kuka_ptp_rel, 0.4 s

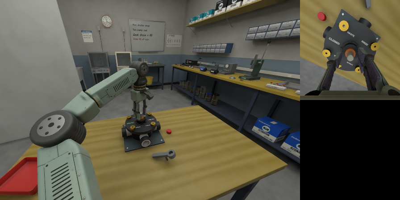R joints -18 111 74 80 71 109 92, 709 -230 145, 0 0 -100, -35 94 0, 45. Torso joints 566. Base. Camera 238 -42 468, 80 -42 -43, -46 -89 0

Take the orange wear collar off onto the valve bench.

PTP_REL {A1 -0.43, A2 -0.57, A3 0.44, A4 1.11, A5 0.24, A6 -0.80, A7 -0.34}
